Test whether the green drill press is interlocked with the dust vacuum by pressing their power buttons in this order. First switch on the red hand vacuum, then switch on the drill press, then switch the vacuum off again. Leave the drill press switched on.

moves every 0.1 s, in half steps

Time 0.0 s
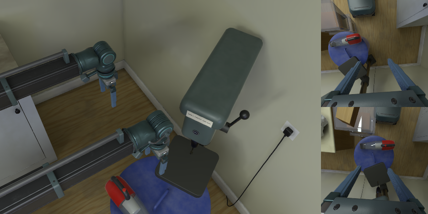C553 R512746374500600500443500582080e491683359 L463746444500600500443500582080e443683429

R498496499500500500460 L498496499500500500460
R504496500503500497460 L502496494501500498460
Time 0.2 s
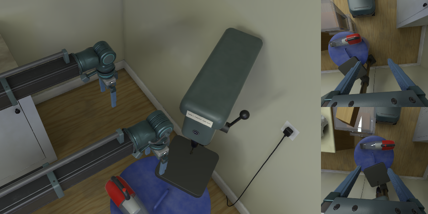C553 R512746374500600500443500582080e491683359 L463746444500600500443500582080e443683429

R516496502509498493460 L505496487501502496460
R530492505516496485460 L512496474503504492500
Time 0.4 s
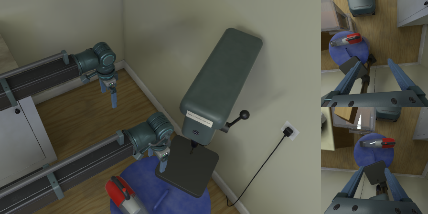C553 R515746375504600504443499582055e491683358 L464746442502600500444501583079e443683428

R542488507525496477460 L519494465506506489500
R547482511529496474460 L521494459507506486460
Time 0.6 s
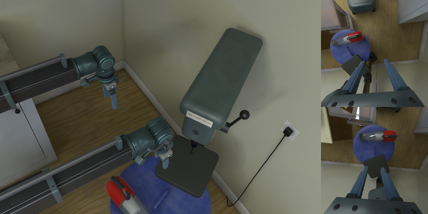C553 R519745376512598514441496581031e491683354 L467746438506600503446501584050e442683424

R548476513529496474462 L521492459506506485460
R547470517529494472500 L521492461506506485460
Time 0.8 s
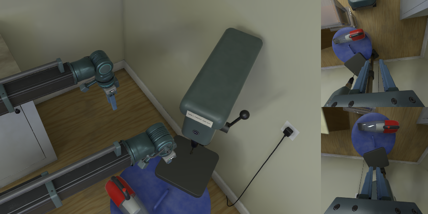C553 R525743378521595524439493579002e490683350 L469746434512599504448502585022e441683419

R544464518531494473500 L521492461507506488471
R542458520531494473500 L520490458507506488500
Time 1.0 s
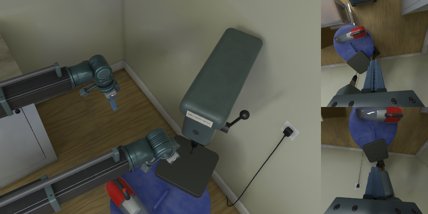C553 R530740380529589535437490577000e490683345 L472745430516598507450502586000e440683414

R539452521529496472500 L519490460506506485500
R537446522529496472500 L517488459506506485500
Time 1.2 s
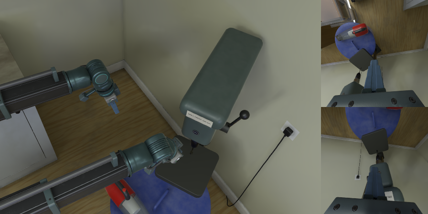C553 R534735382537581545434489575000e489683342 L474745426522597508452503588000e439683409

R532442522530494475500 L516488461505506487500
R532438522530494475500 L517488459507506488500
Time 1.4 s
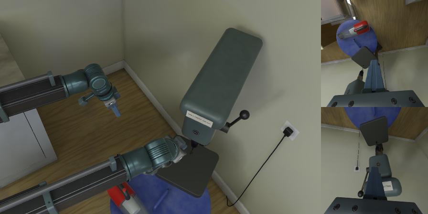C553 R538729385543572554431487572000e489683339 L476744422526596510454504589000e438683405

R528434523529496474500 L515486459507506488500
R526428522529496472500 L513486460506506485500
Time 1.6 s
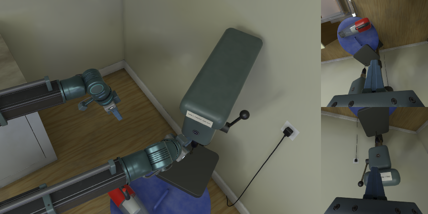C553 R541722387548562562429486569000e488683337 L478743417531594512456503590000e436683400

R524424522529494472500 L512484462506506485500
R522422521531494473500 L512484462506506485500
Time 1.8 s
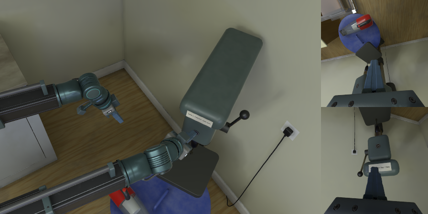C553 R544715389552550569426486566000e488683335 L479742413536592513458504591000e434683396

R518418521531494473500 L513484460507506488500
R515416518531494473500 L511482459507506488500
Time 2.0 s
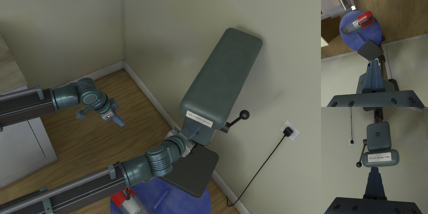C553 R546707392555537575424486563000e489683333 L481740409541590514460503592000e433683391

R513414516529494472500 L508482460506506485500
R512410515531496473500 L507480462506506485500
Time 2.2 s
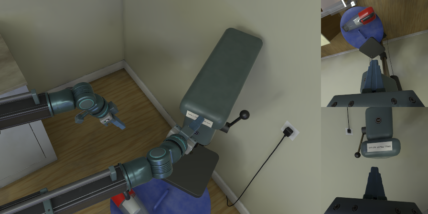C553 R548698393556523579421487560000e489683332 L482739405546587515463504593000e431683387

R509410512531496473500 L507480462505506487500
R505410508531494473500 L506480462507506488500
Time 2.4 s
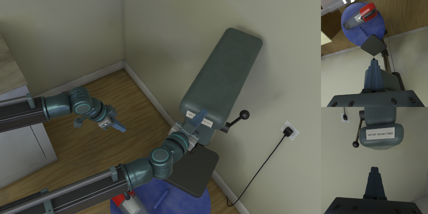C553 R549690394557509582419488558000e490684332 L483737401550585516465503594000e429684383

R502408507529494472500 L506478460507506488500
R496408505531494473500 L504478461505506487500
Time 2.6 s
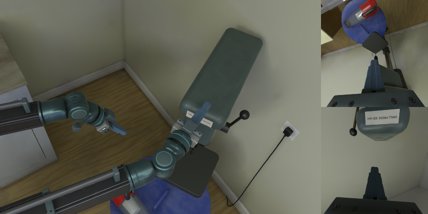C553 R549681395555495583417490555000e492683332 L484735397555582517467502594000e427683379

R493408502531494473500 L503476463506506485500
R492410499532494471500 L501478462506508485500
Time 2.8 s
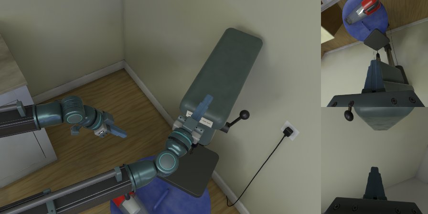C553 R549672395553481583415492552000e493683332 L484733393559579517469502595000e424683375

R489410496532494471500 L501478462507506486500
R486412493531494473500 L499476461507506488500
